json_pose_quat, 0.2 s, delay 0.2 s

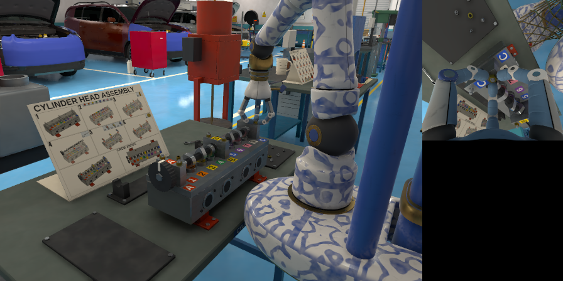R 349 -205 179, 0 0 -100, -38 92 0, 18, tips 0 -17 133, 15 9 132, -14 9 133. Base. Camera -86 712 507, 52 -77 -37, -82 -57 2
{"arm": {"position": [0.349, -0.205, 0.179], "rotation": [0.000, -0.195, 0.981, 0.000], "gripper": 0.018, "thumb": [0.000, -0.017, 0.133], "index": [0.015, 0.009, 0.132], "middle": [-0.014, 0.009, 0.133]}, "base": [0.000, 0.000, 0.000]}

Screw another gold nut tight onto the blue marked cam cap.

{"arm": {"position": [0.350, -0.205, 0.179], "rotation": [0.000, -0.372, 0.928, 0.000], "gripper": 0.005, "thumb": [0.000, -0.010, 0.133], "index": [0.009, 0.006, 0.132], "middle": [-0.008, 0.004, 0.133]}}
